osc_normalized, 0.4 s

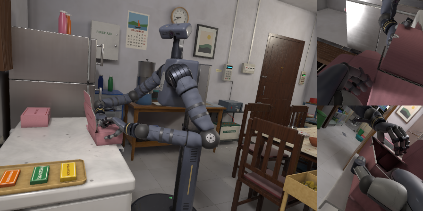R 445 -6 843, -10 38 -92, -25 89 39, 9, tips 77 80 72, 21 102 125, 1 106 126, -12 106 122, -32 102 103. L 417 184 919, 81 -15 -56, -29 74 -61, 52, tips 15 -14 124, 21 -82 126, 4 -80 125, -12 -81 122, -27 -83 109. Base. Camera 313 1218 1281, -15 -97 -19, -99 13 10

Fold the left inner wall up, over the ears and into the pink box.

[0.000, 0.000, 0.000, 0.000, 0.000, 0.000, 1.00, 0.000, 0.000, 0.000, 0.000, 0.000, 0.000, 0.000, 0.000, 0.000, 0.000, 0.000, 0.000, 0.000, 0.000, 0.000, 0.011, -0.031, -0.028, 0.323, 0.103, -0.004, -0.07, 0.000, 0.000, 0.000, -0.005, 0.010, -0.007, 0.000, 0.000, 0.000, 0.000, 0.000, 0.000, 0.000, 0.000, 0.000, 0.000, 0.000, 0.000]
